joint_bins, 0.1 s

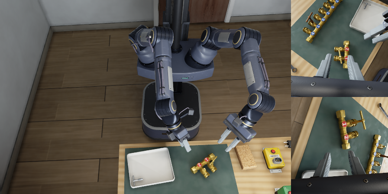R joints -38 63 -43 61 49 49 45, 674 37 911, 36 41 -84, 73 44 53, 38. L joints 0 48 -2 44 10 67 118, 708 183 1013, 36 -44 -82, -81 -58 -5, 33. Torso joints 445. Camera 1146 -65 1941, -58 -7 -81, -6 100 -4

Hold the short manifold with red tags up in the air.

129 135 126 117 125 131 134 87 128 128 128 128 128 128 128 77 128
